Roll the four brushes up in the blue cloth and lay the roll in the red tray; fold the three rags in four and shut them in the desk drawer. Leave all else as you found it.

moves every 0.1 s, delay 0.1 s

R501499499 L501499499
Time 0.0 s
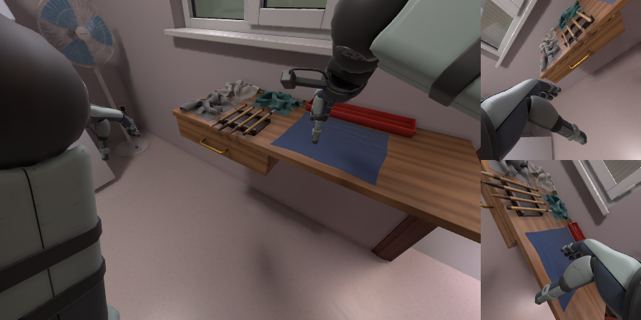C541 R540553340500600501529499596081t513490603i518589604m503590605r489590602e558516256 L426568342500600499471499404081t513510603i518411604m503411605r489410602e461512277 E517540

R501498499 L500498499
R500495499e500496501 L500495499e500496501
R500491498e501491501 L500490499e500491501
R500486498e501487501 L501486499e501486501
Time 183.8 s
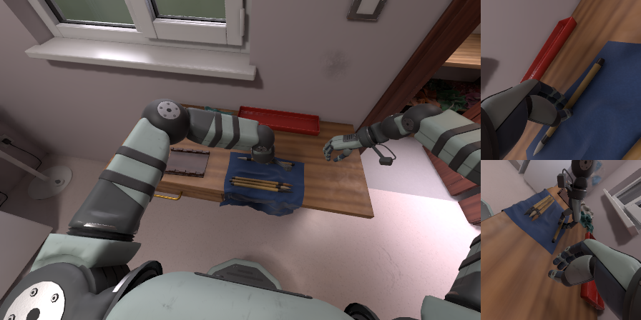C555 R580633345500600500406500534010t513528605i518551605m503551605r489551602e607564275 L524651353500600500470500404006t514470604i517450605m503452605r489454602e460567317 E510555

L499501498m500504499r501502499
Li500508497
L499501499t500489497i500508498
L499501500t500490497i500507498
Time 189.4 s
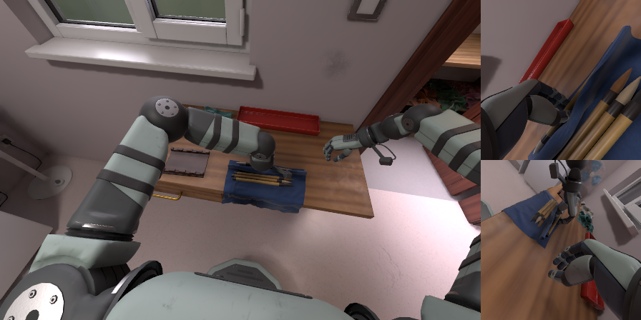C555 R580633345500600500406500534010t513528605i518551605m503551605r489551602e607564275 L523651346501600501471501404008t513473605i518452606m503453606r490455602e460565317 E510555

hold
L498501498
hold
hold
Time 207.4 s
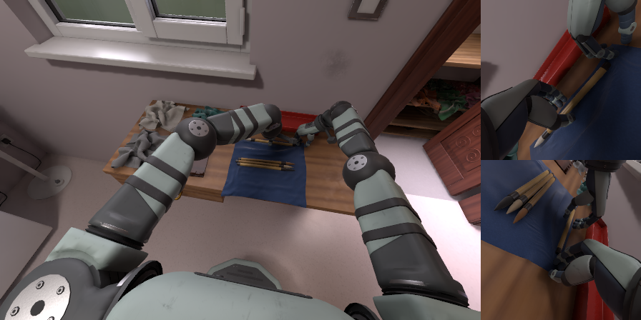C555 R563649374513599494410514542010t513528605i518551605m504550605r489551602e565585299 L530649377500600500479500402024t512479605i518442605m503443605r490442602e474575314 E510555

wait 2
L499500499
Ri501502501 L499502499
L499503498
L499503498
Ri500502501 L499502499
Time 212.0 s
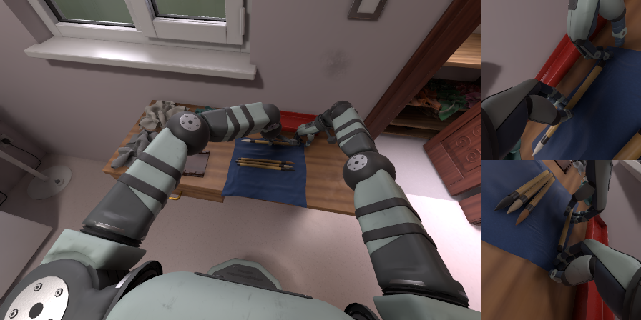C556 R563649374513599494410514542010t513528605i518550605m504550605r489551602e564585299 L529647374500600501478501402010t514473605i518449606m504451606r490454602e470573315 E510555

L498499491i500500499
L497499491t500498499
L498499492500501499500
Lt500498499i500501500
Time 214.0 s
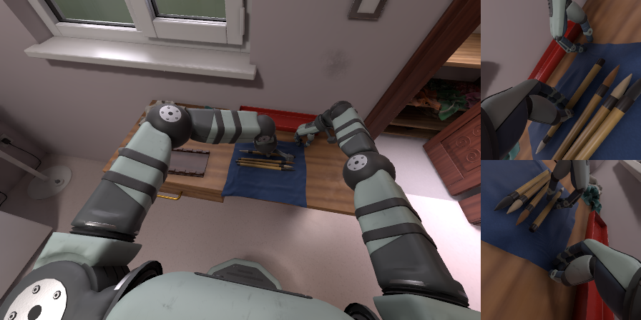C556 R563649374513599494410514542010t513528605i518551605m504550605r489551602e565585299 L526649360500600500471500404009t514472605i517450606m504451606r490454602e461570317 E510555

L499503494500501500500
L499501494m499502499
L499499494i501502500
L498499494e497503500
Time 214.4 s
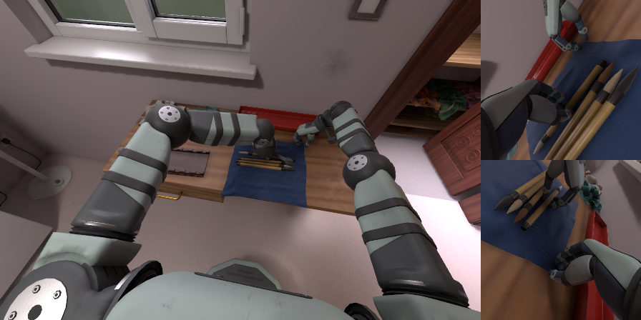C556 R563649374513599494410514542010t513528605i518551605m504550605r489551602e565585299 L526650358500600500470500405009t514472605i517450605m504451606r490454602e460570317 E510555

L498499493m500501499e497505501
L498500494t499496498e499502500
L498500494i500501499
L499499493
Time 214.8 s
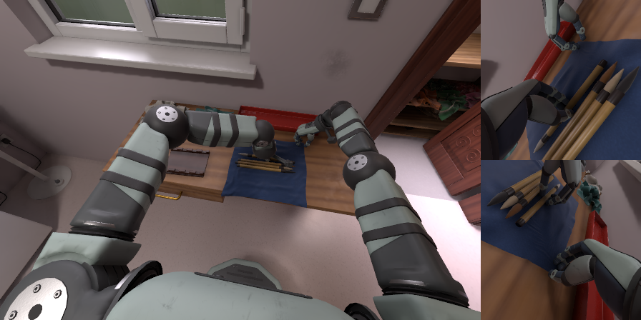C556 R563649374513599494410514542010t513528605i518551605m504550605r489551602e565585299 L526650356500600500470500405008t514472605i519450606m503451605r490454602e459571318 E510555

L498499493t500496499
L498499494t499495499i499504499
Ri499500501 L498499494t500489497i499507498m500503499
L499499494t501482493i499511496m500505498r500502499
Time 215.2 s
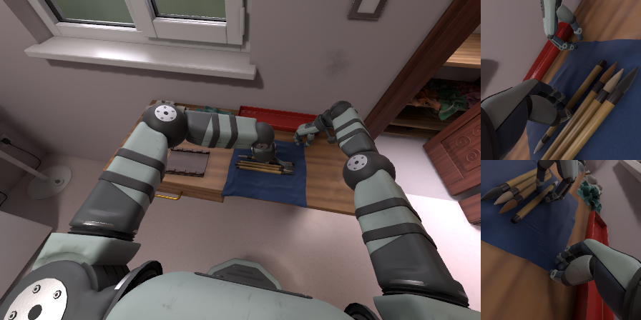C556 R563649374513599494410514542010t513528605i518551605m504550605r489551602e564585299 L525650353500600500470500405008t513471604i518450605m503451605r490454602e459570318 E510555

L499499494
Lt501485494
Lt501487495i499509497
Ri501500500 L500500499r500501500
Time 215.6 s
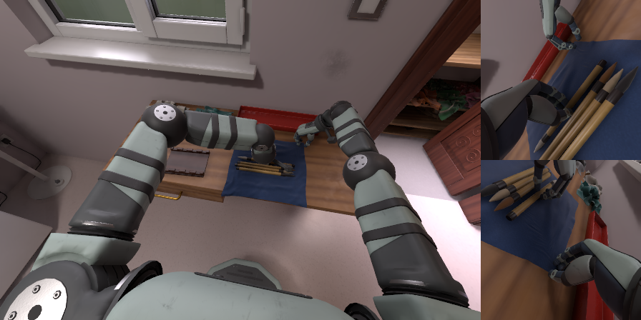C555 R563649374513599494410514542010t513528605i517550606m504550605r489551602e565585299 L525650352500600501470500405006t513469604i518451605m503452605r490455602e459570318 E510555

Lt501488496i499508497m501504498
Lt500489497m501503499
Ri500501500 Lt500490497i499507498
Li499506498
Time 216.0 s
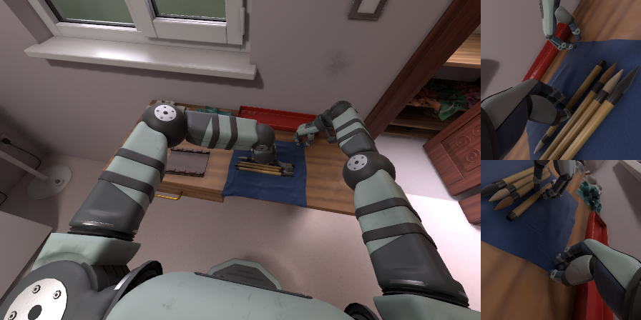C556 R563649374513599494410514542010t513528605i518550606m504550605r489551602e565585299 L525650352500600500470500405006t513470604i518451605m504452605r490455602e459570318 E510555

Ri500501499 Lt500492497i499505498m500502499
Lt500493498i500505499
Ri500501500 Lt500494498i500504499
Lt500493498
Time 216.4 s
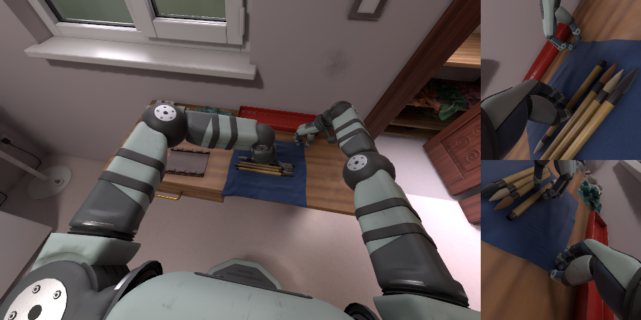C556 R563649374513599494410514542010t513528605i518551605m504550605r489551602e564585299 L525650352500600500470500405007t513470604i518451606m504452605r490455602e459570318 E510555

Lt500494498
Lm500501499
Lt500495499
Lt500494498
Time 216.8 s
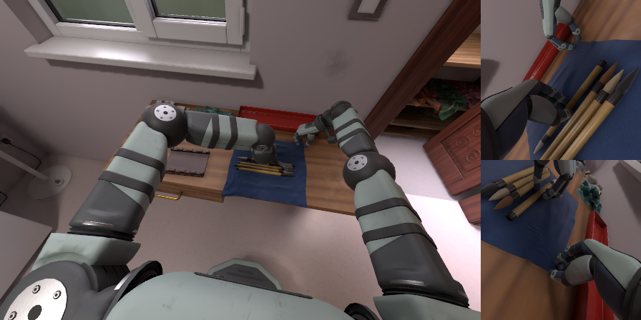C556 R563649374513599494410514542010t513528605i518551605m504550605r489551602e565585299 L525650352500600500470500405007t513471604i518451606m504452605r490455602e459570318 E510555

Lt500491497i500505498m500502499
Lm500502500
L499500498t501490497i500506498
L499500496t501488496i499507498m500503499
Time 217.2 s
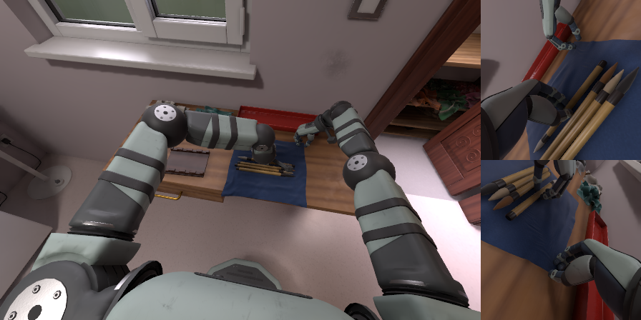C556 R563649374513599494410514542010t513528605i518551605m504550605r489551602e565585299 L525650352500600500470500405007t513470604i518451605m504452605r490455602e459570318 E510555

L499500494500501500500
L499500494t501490497
Ri500500501 L498500494t500492497i500506498
L498500494t500493498m500502499
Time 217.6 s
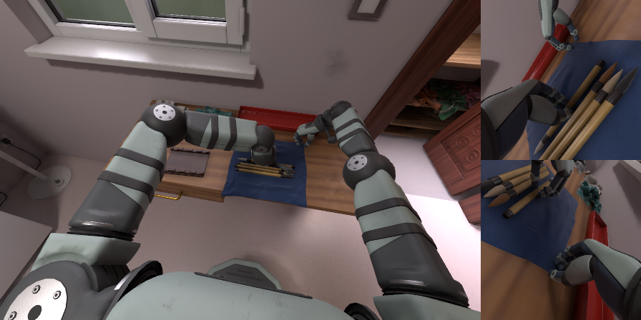C556 R563649374513599494410514542010t513528605i518551605m504550605r489551602e565585299 L525650350500600500469500405006t513470604i517450606m504452605r490455602e458569318 E510555

L498500493
Ri500501500 L499500494i500505498
L499500494
L499500494
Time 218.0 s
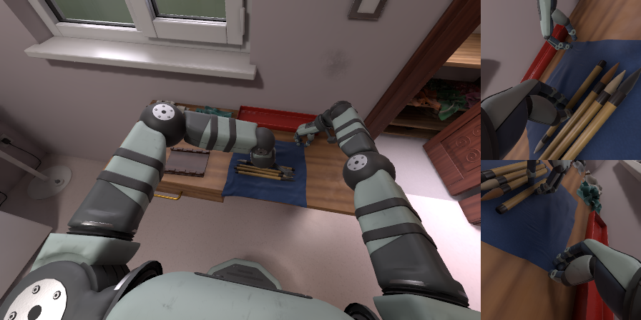C555 R563649374513599494410514542010t513528605i518550606m504550605r489551602e565585299 L524650348500600501469500405007t513470604i518451605m504452605r490455602e458569318 E510555

L499500493t501491497
L498500494499500500500t501490497i500506498
L498500494
Ri500501500
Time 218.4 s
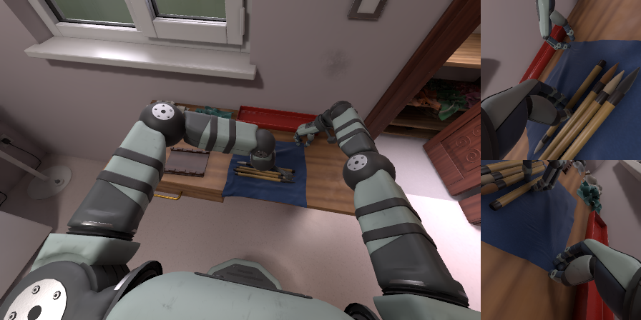C555 R563649374513599494410514542010t513528605i518550605m504550605r489551602e565585299 L524650346500600500469500405006t513470604i518451605m504452605r490455602e458569318 E510555

hold
hold
hold
Ri500501500 L500500500t500492498i499505499
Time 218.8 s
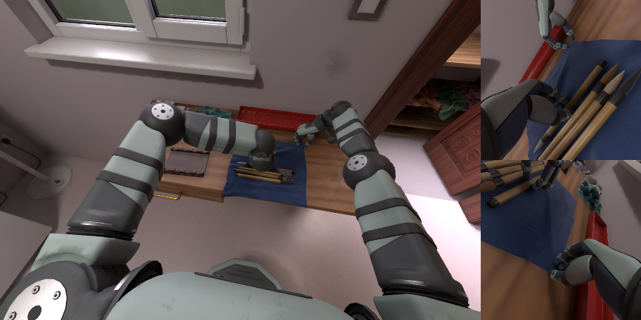C555 R563649374513599494410514542010t513528605i518551605m504550605r489551602e565585299 L524650345500600500469500405006t513470604i518451605m504452605r490455602e458569318 E510555

L500500501t500497500i500502500m500501500
Lt500500499i500499500m500499500r500499500
Lt500500499
Lt500500499i500499500m500499500r500498500
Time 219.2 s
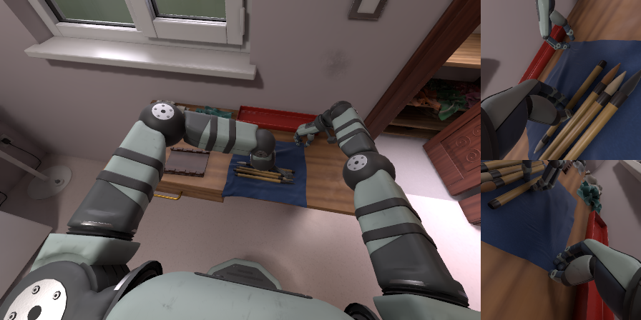C555 R563649374513599494410514542010t513528605i518551605m504550605r489551602e565585299 L524650345500600500469499405008t513471604i518450606m503451605r490454602e458569318 E510555

Lt500501500i500499500m500499500
Lt500503500i500497500m500497500r500497500
Lt500504500i500496499m500497500r500497500
Li500498500
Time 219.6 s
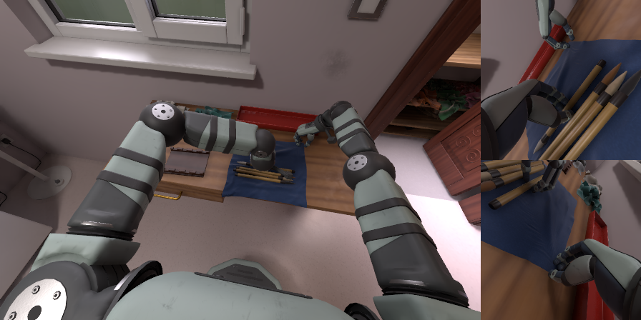C556 R563649374513599494410514542010t513528605i518551605m504550605r489551602e564585299 L524650345500600500469499405013t513473604i518447606m503449605r490452602e458569318 E510555

Lt500501500
hold
R499497496 L500497499m500499500r500497500
R499489496e508485501 L499488499r500496500
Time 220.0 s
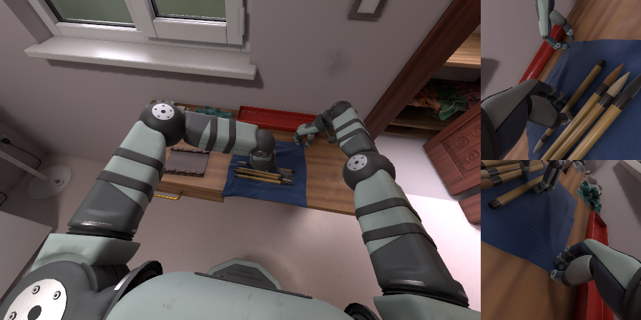C556 R563649374513599494410514542010t513528605i518551605m504550605r489551602e564585299 L524650345500600500469499405016t513475604i518446606m503447605r490450602e458569318 E510555

R499480494 L499479499m500499500r500496500
R499478492501503501500i500499500 L499478500500501499500e493491500
R498482490501506502500 L497483499500502500500e493496501
R498487487502510502500 L494487499500502500500e492496501
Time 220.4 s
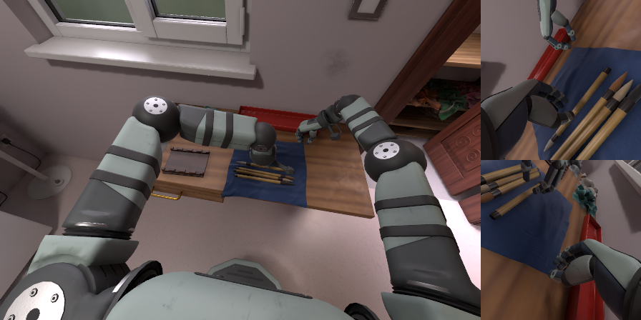C556 R563643372512599495411513543010t513528605i518551605m504550605r489551602e571575298 L524643345500600500468500405016t513475604i518446606m503446605r490446602e456565318 E510555

R497489484502512503500 L491489500501503500500t500501500e488492500
R496489481502512503500 L487490499501504500500e481493500
R495490478502513503500 L483491499500504500500
R494492475503513503500 L479492499500503499500
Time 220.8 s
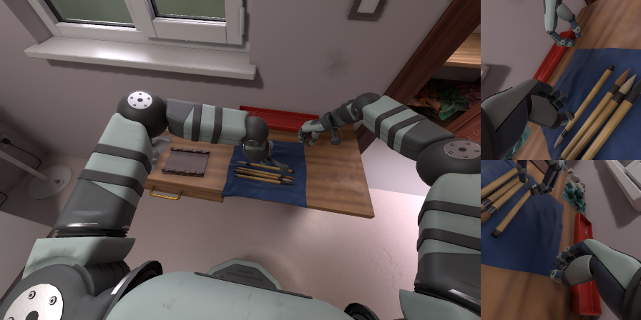C556 R562637366507600496420508559010t513528605i518550605m504550605r489551602e587566291 L519638345500600500463500407017t513476604i518446606m503446605r490446602e451562318 E510555

R494493472503513504500 L476494499500503499500
R494495469502512504500 L472496499500503500500
R494496469502511503500 L472497499500503500500
R495498479501507502500 L482499498
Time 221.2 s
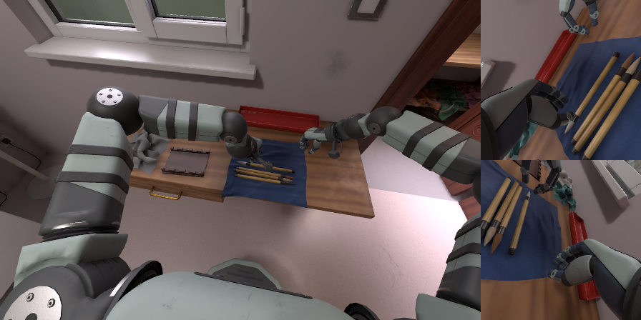C555 R560635354501600499432501574010t513528605i518550605m504550605r489551602e603565279 L509636346500600501459501409017t513476604i518446606m503446605r490446602e439560317 E510555

L493499499
hold
R499500500500500500500
hold
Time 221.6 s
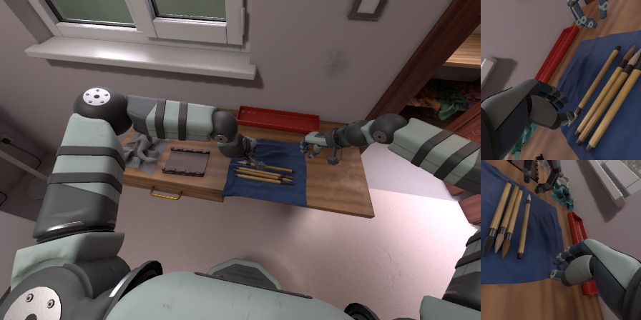C555 R559635351500600500436500577010t513528605i518550605m504550605r489551602e607565275 L506636346501600500458501409017t513476604i518446606m503446605r490446602e434560317 E510555

L499499498
hold
hold
R500500499 B496500500
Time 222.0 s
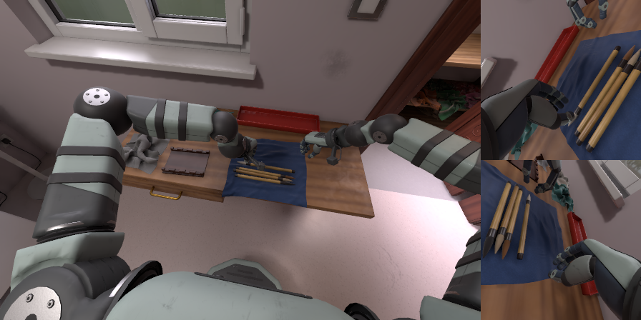C555 R559635351500600500436500577010t513528605i518550605m504550605r489551602e607565275 L506636345501600501458501409017t513476604i518446606m503446605r490446602e434560317 E510555

B483500500
B468500500
B457500500
B457500500
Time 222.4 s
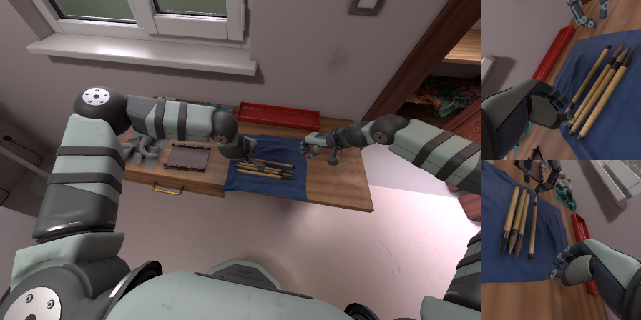C556 R559635349500600500436500577010t513528605i518550605m504550605r489551602e607565274 L506636344500600500458500409017t513476604i518446606m503446605r490445602e434560317 E510555

B467500500
L500503504499500500500 B484500500
L501505507
hold
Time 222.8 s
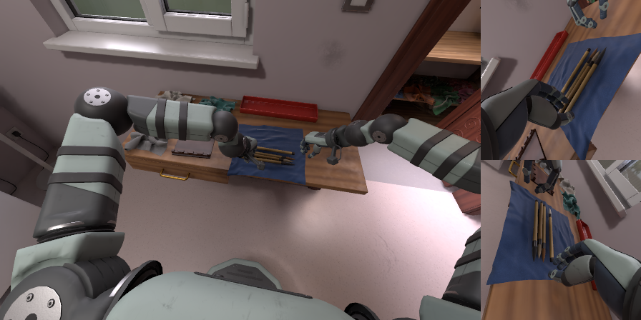C555 R560634353500600501436499577010t513528605i518550605m504550605r489551602e607565279 L506635347501600501458501409017t513476604i518446606m503446605r490445602e435560320 E510555

hold
hold
hold
hold
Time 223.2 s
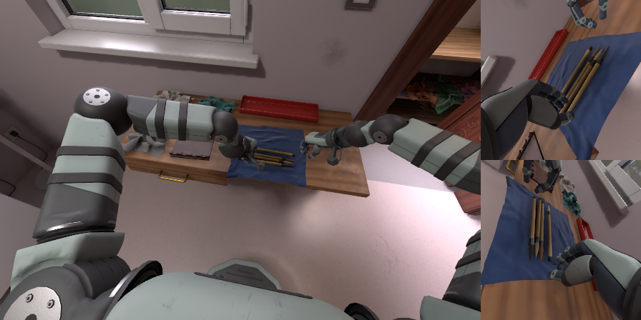C556 R559635351500600500436500577010t513528605i518550605m504550605r489551602e607565274 L506636345501600500458500409017t513476604i518446606m503446605r490445602e434560316 E510555

hold
hold
hold
R493499487503506501500t500499500i500502500m500502500r500501500 L492499495503501499500t500502500i499498499m500498500r500498500
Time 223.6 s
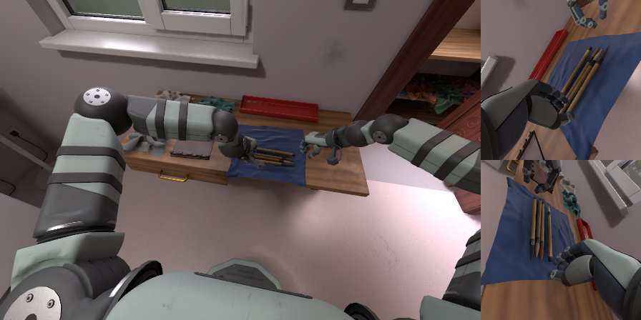C556 R559635351500600500436500577010t513528605i518550605m504550605r489551602e607565275 L506636345501600500458500409017t513476604i518446606m503446605r490445602e434560317 E510555

R487499475506511502500t500495500i500505500m500505500r500505500 L485499491505503497500t500505500i499495499m500494500r500495500
R484499470507513503500t500492500i500508500m500508500r500508500 L482499489506504496500t500508500i500491500m500491500r500491500
R485500472506514504500t500490500i500510500m500510500r500510500 L483500490507503496500t500510500i500489500m500490500r500490500
R487502475506514504500t500489500i500511500m500511500r500510500 L485501491507503497500t500511500i500489500m500489500r500489500
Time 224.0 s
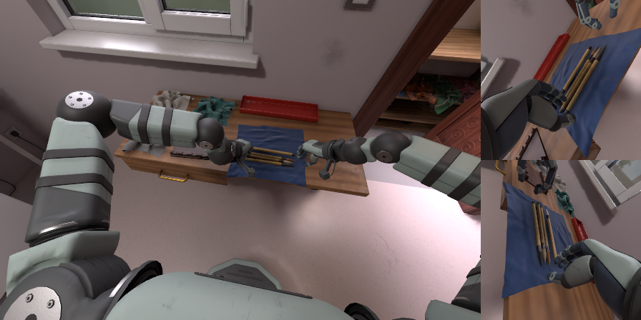C555 R555635344498600507446493584019t512524605i518555605m504555605r489556602e612566269 L501636343504600506455507411027t513480604i518441605m503441605r490440602e427561315 E510555

R488503476506513503500t500489500i500511500m500511500r500511500 L487502491506503497500t500510500i500491500m500491500r500491500
R490503477506513503500t500490500i500510500m500510500r500510500 L488502490506504497500
R491503479507513503500 L490502489506504497500
R493503481507513503500 L493502488507504496500
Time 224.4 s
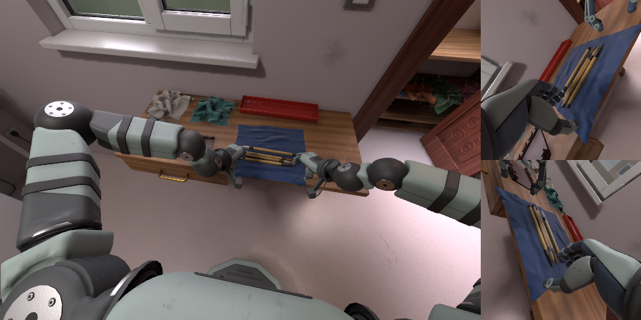C555 R550636333495598518467481592048t512510605i518570605m504570605r489570602e615569264 L496637339510598517451519415051t513492604i518429605m503429605r490428602e417564312 E510555

R494504482508511503500e504516494 L495503488507503496500
R496505484509506503500e508523485 L496504488508502495500
R496506486510501504500e510528477 L499506487508502494500e473535485
R498506488510499503500e509529475 L499506487508502494500e473542480
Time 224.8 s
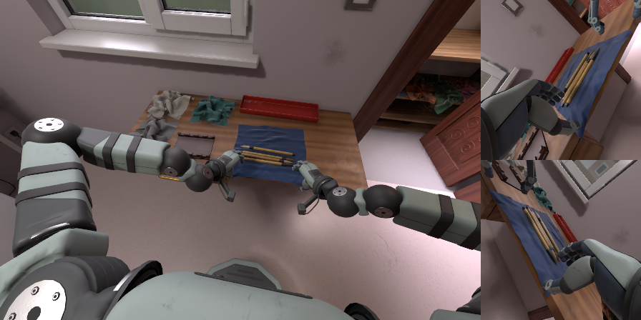C555 R548638326493595531480468593051t512508605i518572605m504572605r489572602e618576260 L494638335517595527449532420052t513493604i518428605m503429605r490428602e408571308 E510555

R499507490510498502500 L498507489508502494500e481544481
R500507492509499502500 L497508492508502495500e489541484
R501508492509499502500 L497508493508501495500e497539487
R500509492511499503500 L497510492509501494500e503540488
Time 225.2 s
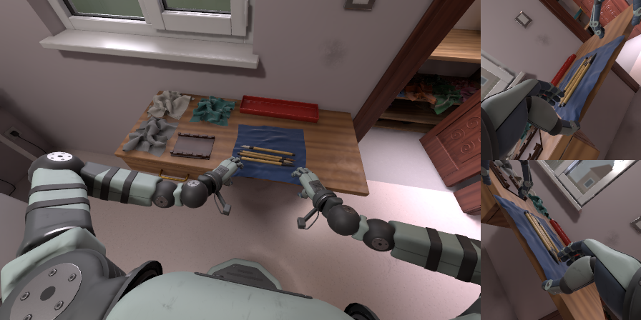C555 R547642323489590542479456587052t512508605i518572605m504572605r489572602e620587251 L494641331525590536450544425052t513493604i518428605m503429605r490428602e399588301 E510555

R500513492513499503500 L497514491512502493500e506541487
R501515494515499503500 L497516493514502492500
R501515497516500503500 L498516496514501491500
R501515501515500503500 L500515501513500492500e508526489
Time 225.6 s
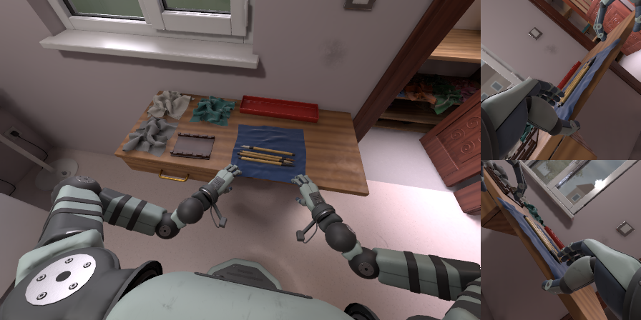C555 R547648320484580558480440577052t512508605i518572605m504572605r489572602e618599249 L493647329535580549454560435052t513493604i518428605m503429605r490428602e400604295 E510555

R501516506514500503500 L502516505512500492500e510523491
R501513508512500503500 L502513508510500493500e510517495
R501509509509500503500 L502509509507500494500
R502505510505500502500 L502505510504500497500
